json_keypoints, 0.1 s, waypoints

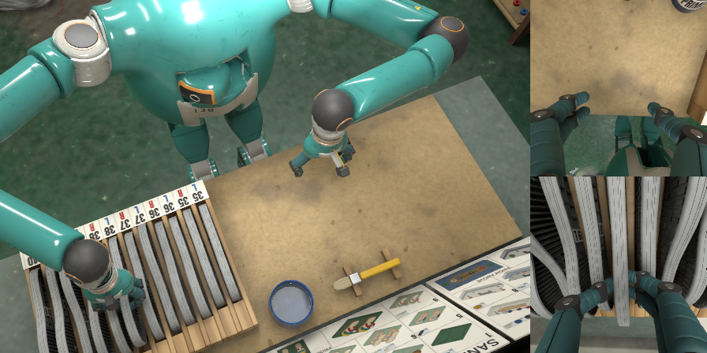R 494 -351 124, 15 -7 -99, 3 100 -7, 6, tips 0 -11 144, 12 12 145, -12 11 145. L 390 139 185, -1 0 -100, -1 -100 0, 81, tips 0 50 145, 12 -48 147, -12 -48 147. Base. Camera 727 -110 1118, -35 13 -93, 38 92 -2
{"right": {"points": [476.0, -342.3, 242.1, 493.3, -363.9, 124.7, 494.1, -338.2, 122.9], "thumb": [0.0, -11.4, 144.4], "index": [11.5, 11.8, 145.1], "middle": [-11.5, 11.1, 145.2]}, "left": {"points": [391.5, 138.9, 305.2, 389.3, 88.4, 185.3, 390.8, 189.0, 185.1], "thumb": [0.0, 49.5, 145.3], "index": [11.5, -48.1, 146.5], "middle": [-11.5, -48.3, 146.6]}, "base": [0.0, 0.0, 0.000]}

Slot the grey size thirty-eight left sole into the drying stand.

{"right": {"points": [476.0, -343.3, 243.1, 493.7, -367.3, 125.8, 494.5, -335.0, 123.8], "thumb": [0.0, -15.4, 144.3], "index": [11.5, 15.8, 145.4], "middle": [-11.5, 15.1, 145.4]}, "left": {"points": [391.5, 138.9, 305.5, 389.5, 87.9, 185.7, 390.5, 189.2, 185.4], "thumb": [0.0, 49.7, 145.4], "index": [11.5, -49.0, 146.5], "middle": [-11.5, -49.4, 146.5]}, "base": [-0.3, -0.2, 0.000]}
